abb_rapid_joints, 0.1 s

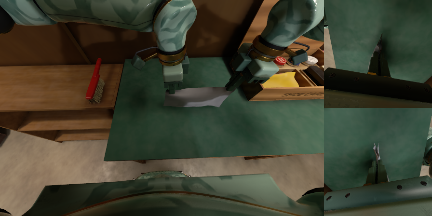R joints 113 64 -87 123 -115 111 -65, 448 -254 907, -1 10 -99, -100 1 2, 2. L joints 124 8 -99 100 -99 90 -28, 447 -49 904, -1 -9 -100, 100 -1 -1, 2. Torso joints 183. Base. Head -3 60. Camera 206 -3 1198, 50 -2 -87, -5 -100 0
T_ROB_R: MoveAbsJ [113.3,63.5,-87.4,123.2,-115.0,111.2,-65.0], vmax, fine, tool0;
T_ROB_R: g_MoveTo 2.2;
T_ROB_L: MoveAbsJ [123.9,7.9,-99.3,100.2,-99.4,89.6,-27.6], vmax, fine, tool0;
T_ROB_L: g_MoveTo 2.3;
Set_torso [183.3];
Set_base [0.0,0.0,0.0];
Set_head [-2.7,60.1];

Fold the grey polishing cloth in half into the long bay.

T_ROB_R: MoveAbsJ [113.7,66.3,-87.5,124.9,-114.8,112.0,-66.5], vmax, fine, tool0;
T_ROB_R: g_MoveTo 0.0;
T_ROB_L: MoveAbsJ [123.8,6.2,-98.5,100.6,-99.5,89.4,-25.3], vmax, fine, tool0;
T_ROB_L: g_MoveTo 0.0;
Set_base [0.0,0.1,0.0];
Set_head [-2.7,60.0];
